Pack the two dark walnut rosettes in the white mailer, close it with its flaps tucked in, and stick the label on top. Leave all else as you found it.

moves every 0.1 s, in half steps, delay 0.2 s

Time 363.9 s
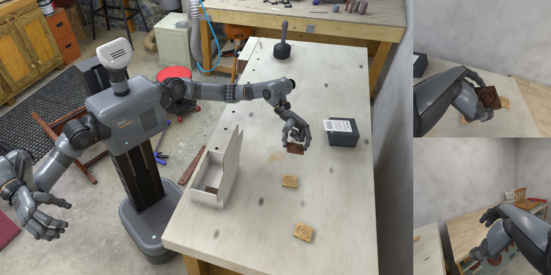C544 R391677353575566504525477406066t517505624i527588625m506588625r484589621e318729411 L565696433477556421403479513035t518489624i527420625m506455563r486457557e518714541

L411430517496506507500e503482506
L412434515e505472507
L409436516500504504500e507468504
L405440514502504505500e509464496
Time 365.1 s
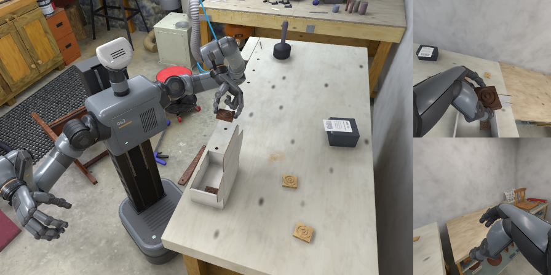C544 R391677353575566504525476406066t517505624i527588625m506588625r484589621e318729411 L503668443472566431405473513035t518489624i527420625m506455563r486457557e521685542

L476602494530508482500e498480495
L490604492528508483500t503488499
L501606494525510484500
L508608493525510484500
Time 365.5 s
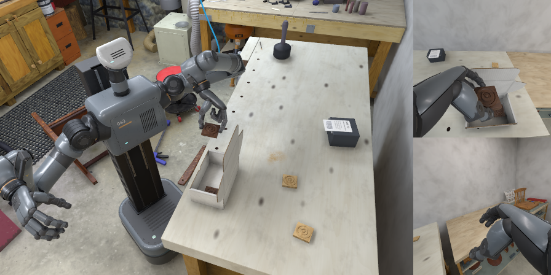C544 R391677353575566504525476406066t517505624i527588625m506588625r484589621e318729411 L494689443478583449402483513035t518489624i527420625m506455563r486457557e522680540

L514606492523508483500
L517602491520508484500
L516588493517508486500
L514568496513506489500
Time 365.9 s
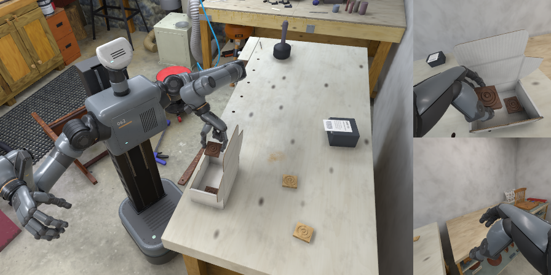C544 R391677353575566504525476406066t517505624i527588625m506588625r484589621e318729411 L496713442487593466402492517035t519489624i527420625m506455563r486457557e523686537

L507536499506504494500
hold
hold
L500498500
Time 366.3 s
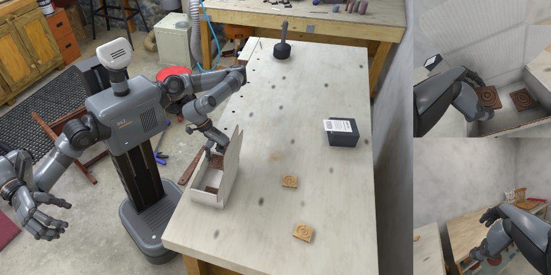C544 R391677353575566504525477406066t517505624i527588625m506588625r484589621e318729411 L498725442492596474402497521035t519489624i527420625m506455563r486457557e523689535

L501504498
L498524492497500501500
L496546486495500502500
L495560481495500502500
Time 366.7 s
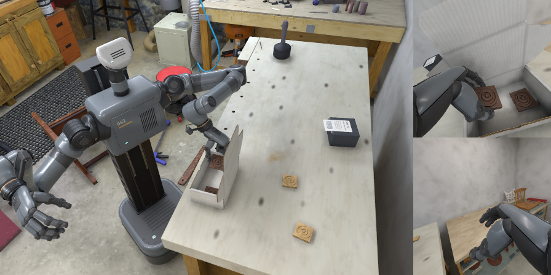C544 R391677353575566504525476406066t517505624i527588625m506588625r484589621e318729411 L498726441492596473402497521035t519489624i527420625m506455563r486457557e523690535

L495562481495500502500
L495552484495500502500
L495540488495500502500t501489499
L496532491
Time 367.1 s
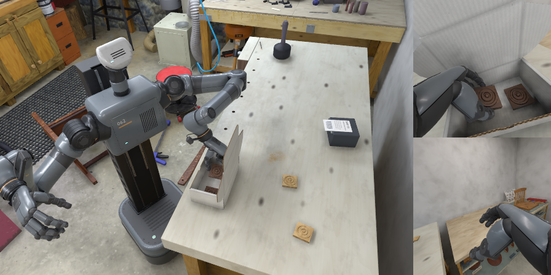C544 R391677353575566504525477406066t517505624i527588625m506588625r484589621e318729411 L497739437490595470402497521035t519489624i527420625m506455563r486457557e524697533

L497526494
L499522493
R505500498500498500500 L499522493
R535504490503488504500 L499514497
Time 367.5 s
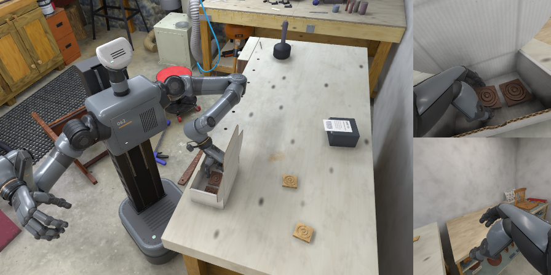C544 R391677353575566504525476406066t517505624i527588625m506588625r484589621e318729411 L496745435490594468402497521035t519489624i527420625m506455563r486457557e523700532

R568508480505478507500 L500506500t501492500i499508499
R593510472506472510500 Lt500497500i500503500
R606510470506468510500 Lt500501500i500499500
R610512467508468511500 Lt500501500i500499500
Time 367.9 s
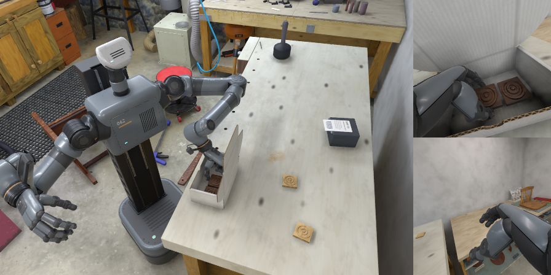C544 R401678351572568514537480409066t517505624i527588625m506588625r484589621e320722403 L496747434490594468402497521035t519489624i527420625m506455563r486457557e523701532

R610512467509468509500 L501502503t500502500i500498500
R610512467507470508500 L502484505t499503500i500497500
R609514469505472507500e588458441 L505462512t499506500i501494500m500500502r500501501
R610514472505472507500e608472445 L507438520t499505500m500501506r500501505
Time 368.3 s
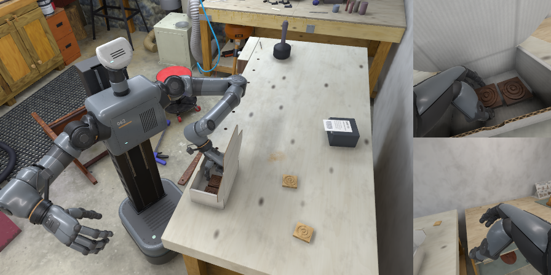C544 R421680345561572533558488419066t517505624i527588625m506588625r484589621e327710393 L496747435490594468402497521037t519490624i527418625m506455563r486457557e523701532

R610514474505472507500 L506424526499500502500t499503500m500500506r500503507
R612514475506476506500 L500416516501500507500t499500500i500499500m500500506r500502507
R613516478504478505500 L494412503505502512500m500500506r500501505
R614520481503482504500 L487410490506502515500r500500503
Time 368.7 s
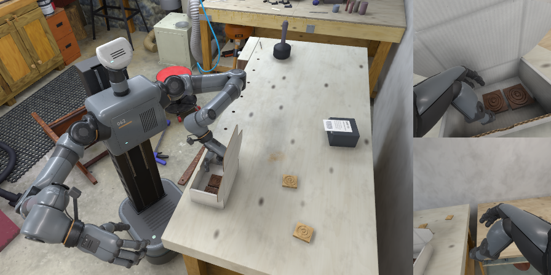C544 R445683339547574549575496434066t517505624i527588625m506588625r484589621e349702381 L497735438489594468402496521045t518496624i527412625m506456568r487459561e523693536

R613522482503486504500 L483412481504502514500
R612522487501490503500 L480418478501502503500r500500501
R610522492497492501500 L476426477498500492500m500500501
R594522500 L479444479496498486500e502462451
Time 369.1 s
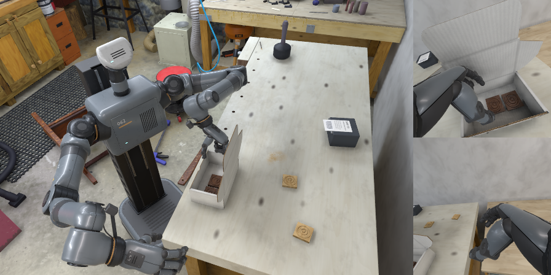C544 R471688334535573558584502447066t517505624i527588625m506588625r484589621e382692379 L494714437480594471403486522044t517495624i527412625m506456574r487460566e524686529

R572518501 L485462482494498485500e496456466
R538510501 L490480490496498491500e499474486
R513502501
L500500500
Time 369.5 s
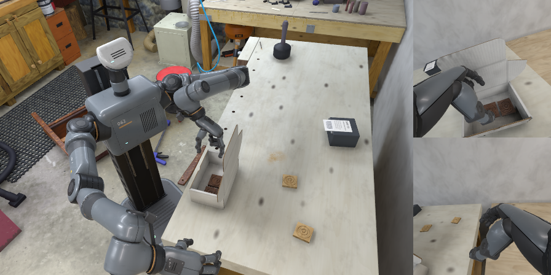C544 R488692334533574559586502449066t517505624i527588625m506588625r484589621e397685383 L491703433489594468402495521044t517495624i527412625m506456575r487460566e524680521

hold
hold
hold
hold
L501502503
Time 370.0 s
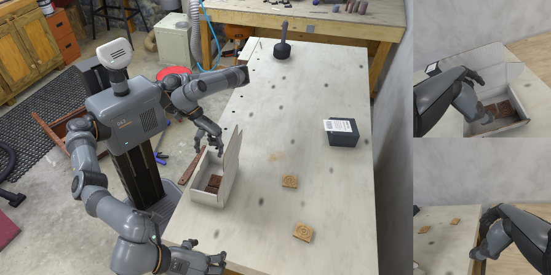C544 R490692334534574558586501449066t517505624i527588625m506588625r484589621e398685384 L491703432490594468402497521044t517495624i527412625m506456575r487460566e524679520

hold
hold
hold
B496500503
B485500511
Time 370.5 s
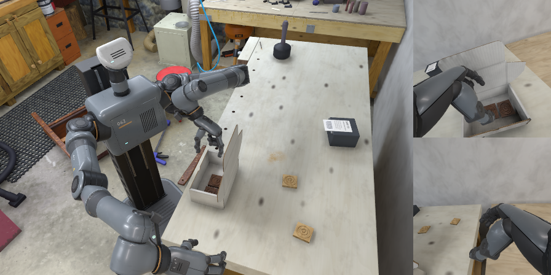C544 R490692334534574558586501449066t517505624i527588625m506588625r484589621e398685384 L491703432490594467402497521044t517495624i527412625m506456575r487460566e524679521

B470499522
R496490511 B457499533
B448498538
R495490513 L493494512 B444498540
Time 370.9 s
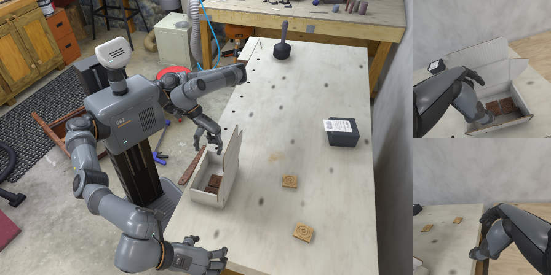C544 R491693340532574560587502451066t517505624i527588625m506588625r484589621e397685389 L489704438490594468402496518044t517495624i527412625m506456575r487460566e519679530

B446498538
B453498532
B464499524
R502506492 B479499513
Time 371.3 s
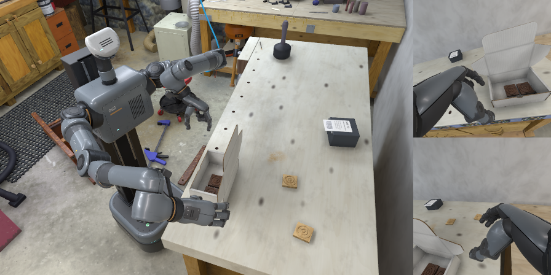C544 R493691373525574562593501462066t517505624i527588625m506588625r484589621e396684407 L479702470495594466400497506044t517495624i527412625m506456575r487460566e499679562

R499504493 L503502495
hold
hold
hold
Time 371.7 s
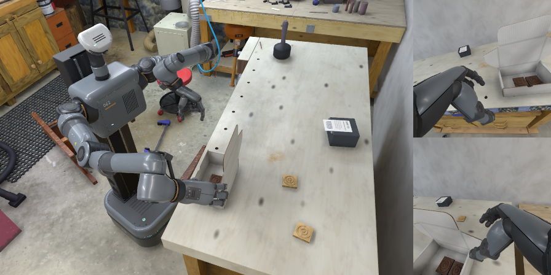C544 R492691385522574563594501467066t517505624i527588625m506588625r484589621e393685415 L473702482497594466400497501044t517495624i527412625m506456575r487460566e489679575

hold
hold
hold
hold
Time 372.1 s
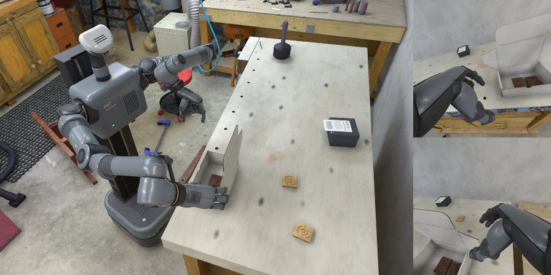C544 R492692384522574564594501466066t517505624i527588625m506588625r484589621e393685414 L474703481496594466400497501044t517495624i527412625m506456575r487460566e489679574

hold
hold
hold
Lt499503500i500496500m500499507r500501503
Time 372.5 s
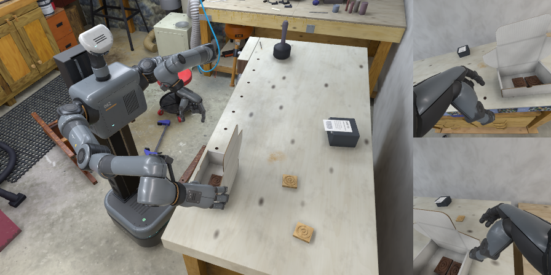C544 R493692384522574564594502466066t517505624i527588625m506588625r484589621e393685414 L474703480496594466400497501044t517495624i527412625m506456575r487460566e489679574

Lt499509500i501490500m500490529r500501519
Lt500515499i502484499m500462546r499479546
Lt500515498i501489499m500440540r496445551
Li501494499m500446521r495441535
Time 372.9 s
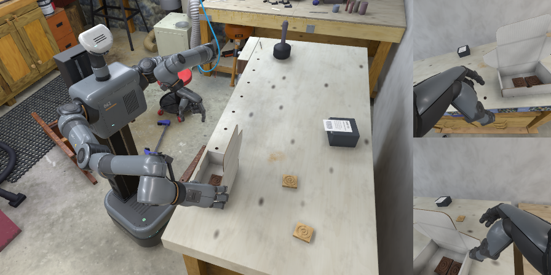C544 R493692384522574564594501467066t517505624i527588625m506588625r484589621e393685414 L474703481496594466400497501055t516500624i528405625m506453593r487462578e489679574

Li500497499m500475504r496456510
Lm500489499r498478499
Lr499488498
hold
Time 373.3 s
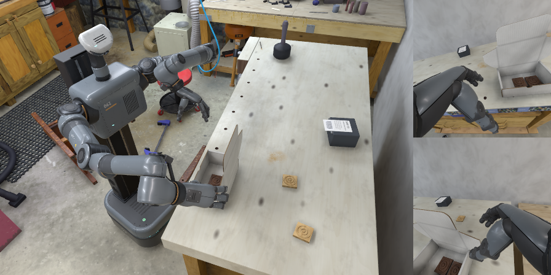C544 R493692384522574564594501467066t517505624i527588625m506588625r484589621e393685414 L474703481496594466400497501096t517512622i529396624m506397625r483405623e489679574

hold
hold
hold
hold
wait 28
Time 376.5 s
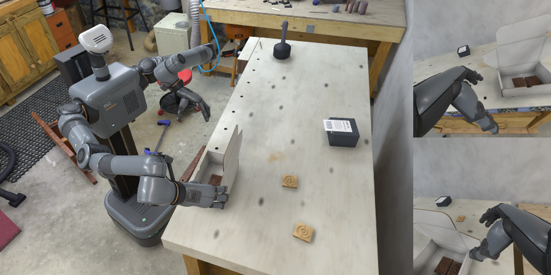C544 R493692384522574564594501466066t517505624i527588625m506588625r484589621e393685414 L474703481496594466400497501096t517513622i529394623m506393624r482393621e489679574

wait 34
R504502505t500499500m500499500r500499500 L528494495493504501500t500495501i500503501m500502500r500501500
R507504508t500505500i499494500m500493500r501494500 L559486489486508501500t500487502i499511501m500508500r501507500
R510504510t500510500i499489500m500488500r501488500 L577482488482512504500t500482502i499515501m500513500r501512500
R510502510i499489500m500488500r501488500 L587482484479514504500t500485501i499513500m500513500r501512500
R509504509t500509500i499490500m500495500r501490500 L593480481477514504500t500488500i499511500m500513500r501512500
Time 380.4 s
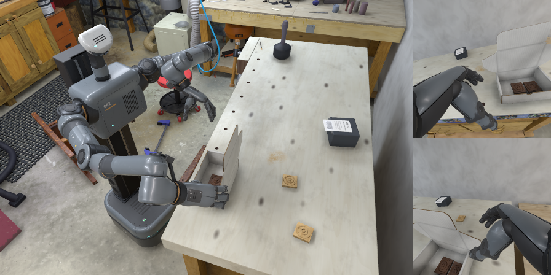C544 R494693385521574564594501467057t517509624i527583625m506583625r484583621e393685415 L484700478493591459400495507083t517502624i528405625m506400624r483400621e487680582

R508504507500502500500t500508500m500495500 L591480480478514502500t500488500i499512500m500512500r501512500
R508506507t500504499i500496499m500497499 L590482477479514500500t500487500i499512500m500512500r501512500
R505506507t500499500i500499500m500498500 L591486475481516501500t500489500i499511500m500512500r501512500
R505506507t500500499 L591490473482518499500t500497500i500505500m500511500r501512500
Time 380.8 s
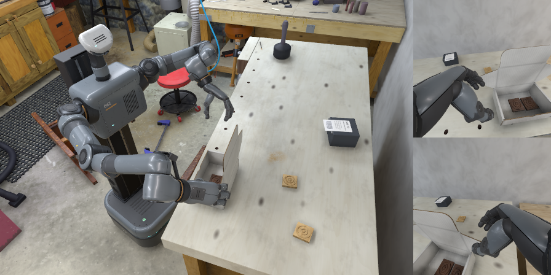C544 R496693387522574563594501466038t517519624i526573625m506574625r485574621e394687415 L504696473486583446402495519052t517486624i527419625m506416624r484415621e485684588

R506504506t500509499i500495500m500498500 L586494468482518499500t500498500i500505500m500505500r500505500
R506504506t500502500i500500499m500499500 L569500467484514500500t500502500i500501500m500501500r500504500
R504504505t500501500i500501500 L546508471487510499500t500497499i500503499r500502500
R502502505 L521508482t500499500i500501500m500502500
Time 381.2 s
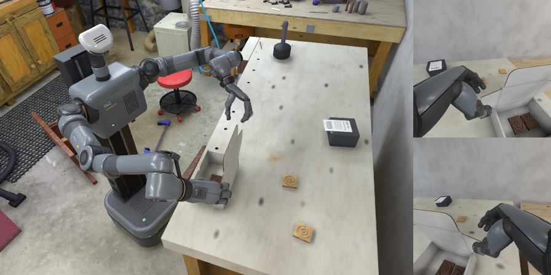C544 R497694388522574563594502466033t517522623i526571625m506573625r485573621e394688415 L520694467478577440405497531040t517482624i526426625m506425624r485425621e487689585

L506502494498502499500t500498500i500502500m500501500
Lt500495500i500503500m500502500
R498500499 Lt500499500i500501500m500500501
Li500499500m500501500
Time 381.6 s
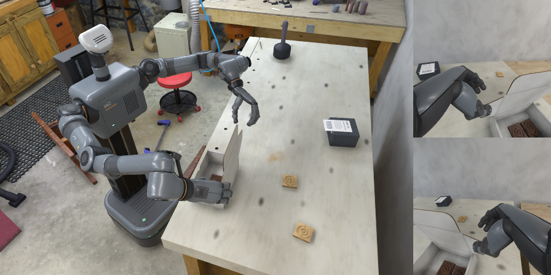C544 R497695389522574563594501466036t517521623i526573625m506573624r485573621e394688415 L524695464476575438406499534036t517479624i526428625m506426624r485427621e488692582

Lm500501500
hold
L498498499
hold
hold
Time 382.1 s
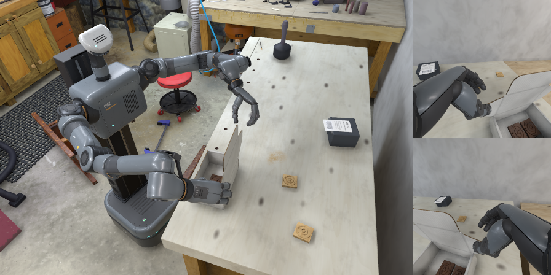C544 R497695389522574563594501466036t517521623i526573625m506573624r485573621e394688415 L524695464476574438406499534036t517479624i526428625m506427625r485427621e488692582

hold
R505512512t500505500i499494500m500495500r501494500 L495514488t500494500i500505500m500505500r501506500
R507526524t500510500i499489500m500489500r501489500 L492528477t500489500i499510500m500511500r501511500
R508534527t500503500i500498500m500499500r501494500 L491534470t500496500i500502500m500501500r501506500
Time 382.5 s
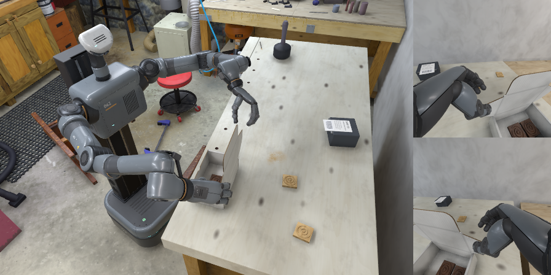C544 R498696390522574563594501466034t517522623i526572625m506572625r485572621e393690415 L524696463476575438406499534034t517478624i526428625m506428625r485428621e488693581

R509532525i500498500m500499500 L491532470i500501500m500501500r500501500
R509528525500500500500t500503500i500496500m500496500r500497500 L490530472497500501500t500497500i500504500m500504500r500503500
R507524524t500503500m500495500 L491528479t500496500i500504500m500503500
R505514516t500504500m500495500 L495518488t500499500i500502500r500502500
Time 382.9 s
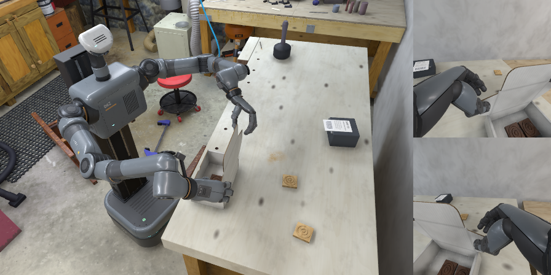C544 R500703395522574563594502466024t517526623i525566625m506567625r486565621e391697414 L522703456476574437406499534024t517473624i525433625m506433625r486434621e489696577

R502506505t500501500i500498499m500499500 Lt500499500i500501500m500501500r500501500
Rt500505499i500497499m500498499 Lt501496499i500503500m500502500
Rt500504500i500498500m500497500r500497500 Lt500498500i500502500r500503500
Ri500496500m500495500r501494500 Lt500495500i499505500m500505500r500506500
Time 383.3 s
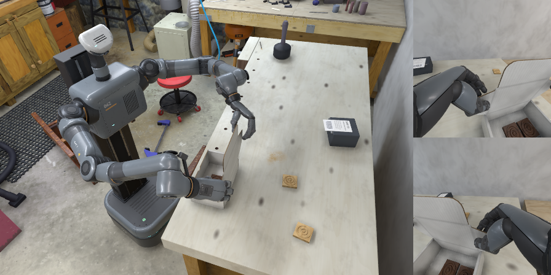C544 R501705397522574563594502465015t517530623i525561624m506563625r486562621e391699414 L521706455476574437406499534017t517470624i525437625m506436625r486437621e489697576

Rt500503500i500496500 Li500505500m500505500
Rt500503500i500495500m500495500r501494500 Lt500496500i499505500m500505500r501506500
Rt500504500i500495500m500495500r501494499 Lt500496500i499506500m500505500r501506500
Ri500495500m500495500 Lt500496500i499506500m500505500r500506500
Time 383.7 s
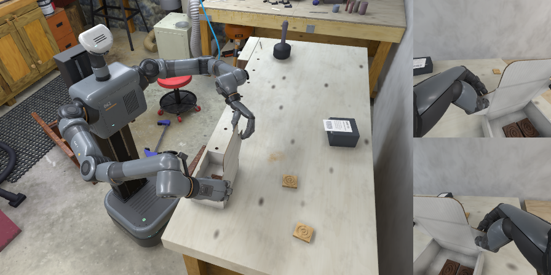C544 R501705397522574563594501466006t517534623i524557625m506558625r487557622e391699414 L521706455476574437406499534007t517465624i524442625m506441625r487443621e489697576

Rt500504500m500495500 Lt500495500m500505500
Rt500501499i500499499m500500499r500499500 Lt500498499i500502499m500501499r500502499
Rt500505498i500498499m500500499 Lt501494498i500503498m500500499r500503499
Rt501509497i500496498m500499499r500499500 Lt501491497i500505498m500501499
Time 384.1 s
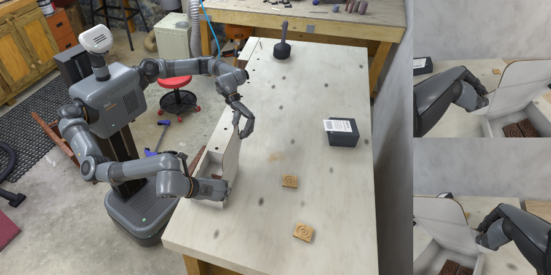C544 R500705397522574563594501466001t517536624i524553625m506553625r487553621e391699414 L521705455476574437406499534001t517463624i524447625m506446625r487447622e489697577

Rt501510497i500495498m500498499r500498499 Lt501489496i500505498
Rm500497499 Li499506498m500502499r500503499
Ri500494498 Lm500502499
Lt501490497
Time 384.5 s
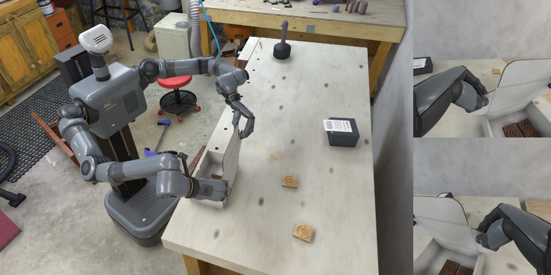C544 R501705398522574563594501466000t517537623i524553624m506553624r487553621e391699414 L521706455476574437406499534000t517462623i524447625m506446624r487448622e489697576

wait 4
R498498499
hold
hold
R496498500499514502500 L496498500502488501500
R492498502499526502500 L492498502502476501500
R486500504499532502500 L487498502502468501500
R484500507501536503500 L487498502502464501500
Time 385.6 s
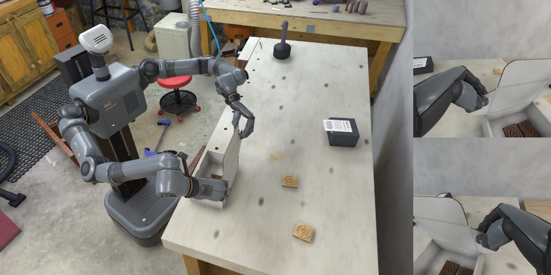C544 R501705397524575562592502462000t517537623i524553624m506553624r487553621e389701413 L521706455478574436405498531000t517462623i524447625m506446624r487448622e489696576

R488500509502538501500 L490498501501462503500
R491500509501538503500 L490496501503462504500
R491500509503538504500e475508491 L488496500502462505500
R491500509506536506500 L488498498499462506500r500505498
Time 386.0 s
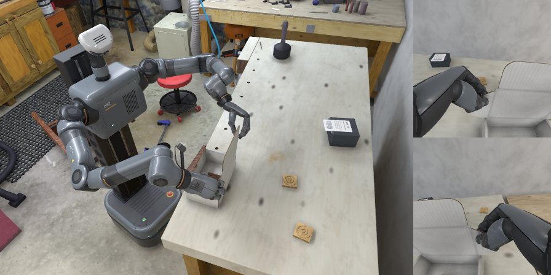C544 R498705398539575553579503439000t517537623i524552624m506553624r487554621e380708410 L520706455494574434400497506000t516463623i524448625m506446624r487447622e490693575

R492498510508536507500i500497498 L486500497499462511500
R496500511512536507500 L489500496497464514500
R499502511518534508500 L491500495493466517500
R499502511523530508500 L490502492488470521500
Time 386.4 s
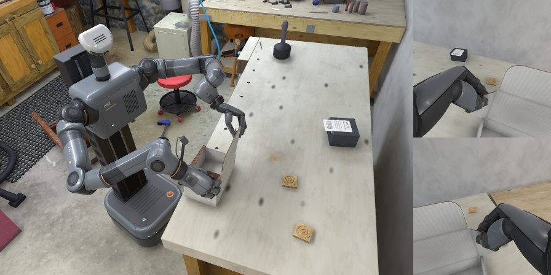C544 R496705399551575542556508417000t516537623i524552624m506553625r487555622e376710409 L518705455510575434404491474000t516463623i524448624m506446624r487446622e491690565

R499502511526528507500 L490502492486472522500
R500502512528528507500 L490502492483472523500
R500504512529526505500 L490502492479474521500
R500504512530526500500t503510497i500498500 L490504492479476518500
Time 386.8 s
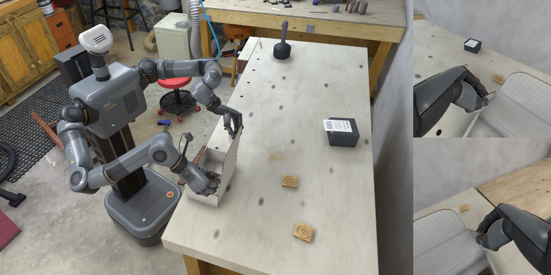C544 R496705401557571542535525410000t516537623i524552623m506553624r487554621e379710410 L516705454515571431415474455000t516463624i524448624m506447624r487447622e492692559

R498504512530524496500 L488504493474476513500e498526495
R495506513528522490500 L486506492472476510500t503487496i500504499r500503499
R494508515523520488500 L486506492474480506500
R497508514518516487500 L488506493477486504500
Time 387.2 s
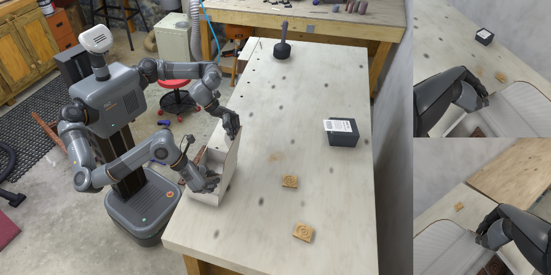C544 R495705403566561544519543412002t516535624i524552624m506555625r487555621e380713412 L515705453522561424428457445004t516467624i524448624m506445624r487447622e491696558

R500506512513508493500t503515496i500501500r500497499 L492504493485494503500i500503499
Rt502516496i500496499
hold
hold
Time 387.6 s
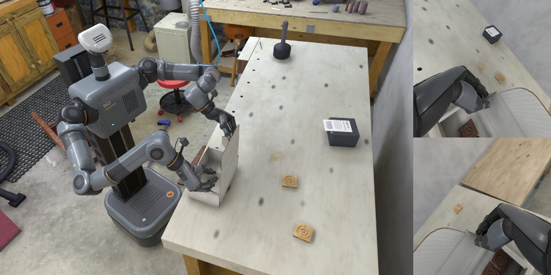C544 R494705404574553541513549414006t516531625i524551624m506556625r487556622e378717412 L513706453529552420434450444007t516469625i524448625m506444624r487445622e491697558

R502506508505502498500 L492504493497506501500
R499506513503506499500 L489506491497508501500
R497510519504506497500 L483510493495510502500
R491518520506502497500 L476516494495510502500
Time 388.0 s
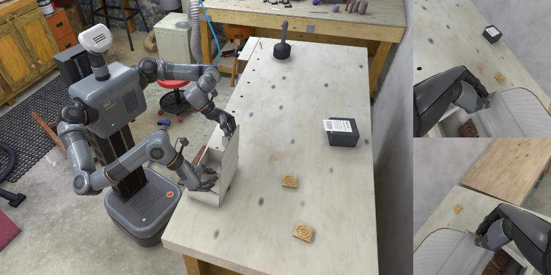C544 R494705404575553540512549414006t516531625i524550624m506556625r487556622e378717412 L513706453528552420433451444007t517469625i524447625m506443624r487445622e491697558

R480528523506500494500 L463526498495506497500
R470538525504498493500 L453534502494504494500
R466546525e452538501 L452542503
R468550521 L457548504500506504500
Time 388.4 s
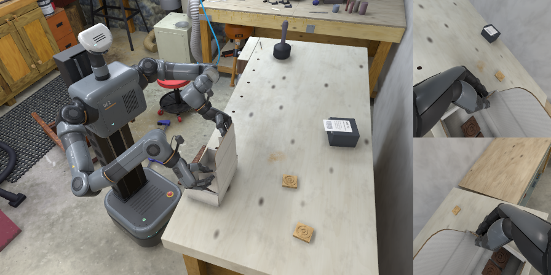C544 R490706407579550536509548413007t515531625i524550624m506558626r487557622e374721413 L509707454528550418430451447008t517469625i524446625m506442625r487446622e491699561

R474554513508496511500 L467550502505506512500
R480556507510496519500t505517495i500497498m500492496 L474552502507506520500m500506497r500501500
R485554503511496522500 L481550501509504521500
R486544501512496520500 L486542504510504519500
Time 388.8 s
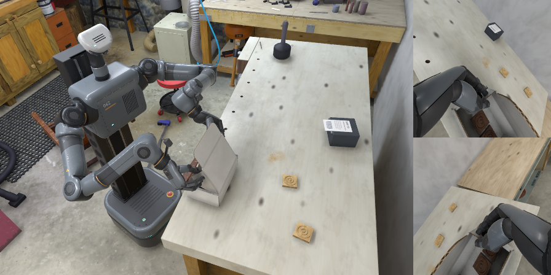C544 R481713411579550536510548413009t514530625i524551624m506558626r487556622e364727413 L499714458527549417430451448008t516468625i524445626m506443625r487449621e490702564

R491528500508496514500i500495498r500499500 L492526502506504515500
hold
hold
Ri500496499m500494498r500498499
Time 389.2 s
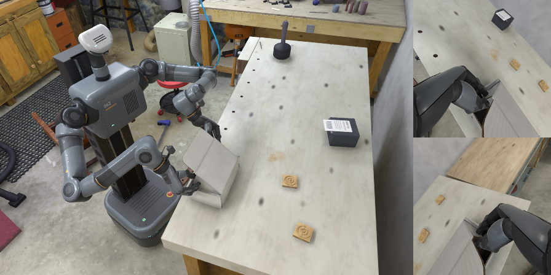C544 R478721412572557540505554416008t515530624i524552624m506556625r487554621e363728413 L496722459519557420436446446007t516468625i524446625m506444624r487448622e490705564

Rt503513497i500497499m500496498
R500504496t501504499i500499499m500499499r500499500
R497502496t500499500i500501500m500501500r500501500 Lt505483495m500504499r500502499
R494500499t500499500i500502500m500502500r500502500
R488494500t500501499i500501500m500501500r500501500
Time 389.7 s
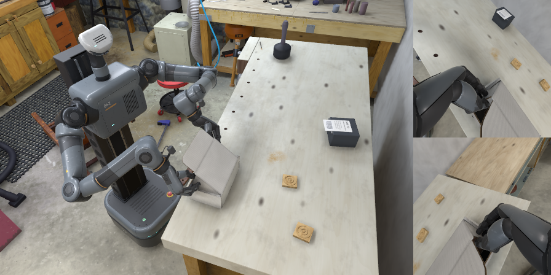C544 R477721411571557541505554416010t515528625i524552623m506556624r487553621e363728413 L496722459519557420436446446006t516468625i524446625m506444624r487448622e490705564

R483488502t500501500i500501500m500502500r500501500
R478482499t501497499i500504500m500504500r500504500
R469482490t501492499i501513501m500511500r499510500
R464482478t502493499i501514501m500511500r499509499
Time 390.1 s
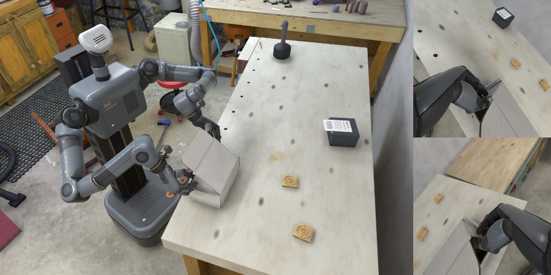C544 R474720412571557541505554416012t515528624i524553624m506558625r487555621e362728412 L496722459519557420436446446006t517467625i524446625m506444624r487449621e490705564

R465482464t501498500i501511501r499508500
R469480453498496499500t501503500i500504500m500502500r499506500e470484488
R483474456493484496500t500499500i501507500m500505500r499510501
R500468468486470492500t500492500i501511500m500510500r499511500
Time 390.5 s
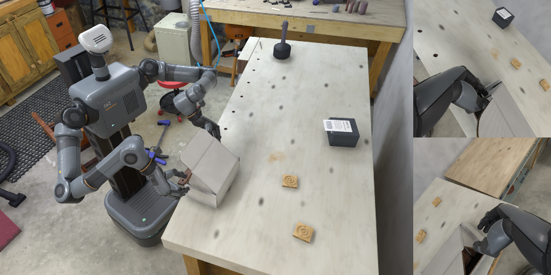C544 R467716406571557541505554416030t517522624i525567625m506569625r486565621e356727411 L496722459519557420436446446005t517467624i524446625m506445624r487449621e490705564

R515462481481462489500t500486500i502516500m500514500r499512500
R525458491478460490500t500483500i502517500m500516500r499513500
R534458505478460490500t500482500i502518500m500518500r499516501
R542458514479460488500t500484500i501513500m500515500r499516500
